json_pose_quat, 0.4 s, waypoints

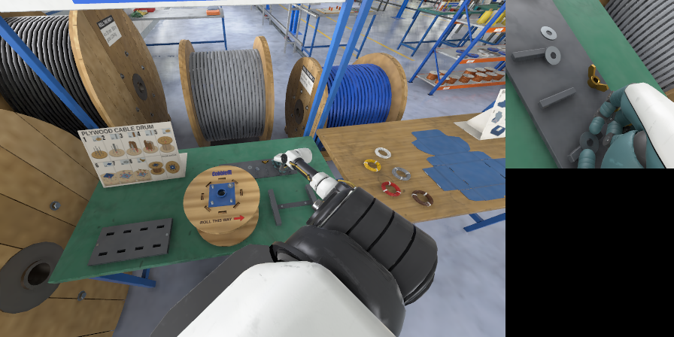R 406 -555 790, 2 0 -100, 100 -4 2, 9, tips 17 30 106, 18 64 108, 6 44 69, -10 40 61, -21 39 55. Base. Head -41 51. Camera 48 -55 1546, 47 -41 -78, -66 -76 0
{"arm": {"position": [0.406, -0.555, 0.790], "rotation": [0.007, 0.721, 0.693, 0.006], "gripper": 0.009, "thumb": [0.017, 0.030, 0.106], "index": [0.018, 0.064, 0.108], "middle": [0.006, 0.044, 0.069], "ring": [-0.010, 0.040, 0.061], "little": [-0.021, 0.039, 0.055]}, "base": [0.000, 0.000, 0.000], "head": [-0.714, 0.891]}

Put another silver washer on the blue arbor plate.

{"arm": {"position": [0.406, -0.556, 0.794], "rotation": [0.009, 0.720, 0.694, 0.005], "gripper": 0.005, "thumb": [0.018, 0.031, 0.105], "index": [0.019, 0.060, 0.107], "middle": [0.006, 0.044, 0.066], "ring": [-0.010, 0.041, 0.058], "little": [-0.021, 0.040, 0.052]}}
